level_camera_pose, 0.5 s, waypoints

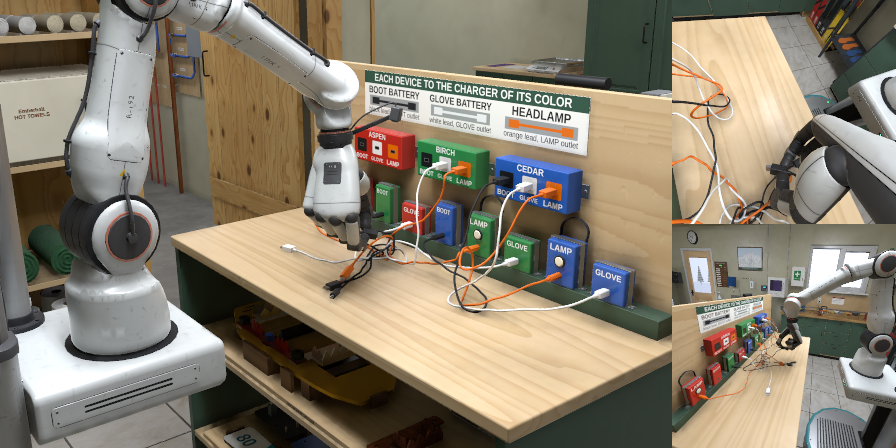R 43 475 1431, 27 83 48, -24 54 -80, 0, tips 25 50 154, 27 78 157, 9 64 89, -14 61 79, -31 59 72. Base. Camera 570, -1 30 95, 100 2 0
R511619608527583548476554420000t500500500i500500500m500500500r500500500l500500500 B500500500

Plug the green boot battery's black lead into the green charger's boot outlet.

R510606619506550587490587451000t502522488i504478485l501500500
